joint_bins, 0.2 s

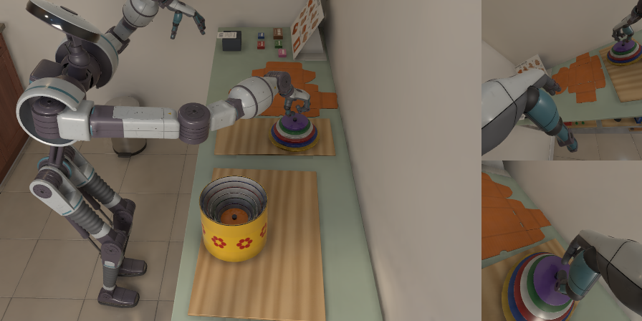R joints 103 -4 -86 49 64 -54 30, 916 258 127, 0 1 -100, 88 48 1, 6, tips 24 39 133, 26 77 136, 9 54 93. L joints 1 65 64 135 71 -109 37, 403 555 370, 0 0 -100, -92 -38 0, 119, tips 21 14 152, 30 -130 154, 6 -130 154. Torso joints 491. Base. Camera 796 -1473 1373, -6 75 -66, 100 6 -2

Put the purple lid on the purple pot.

125 130 127 130 125 130 129 25 128 125 128 128 132 128 128 128 128 128 128 128 128 128 128 128 255 128 128 128 128 128 128 128 128 128 128 128 128 128
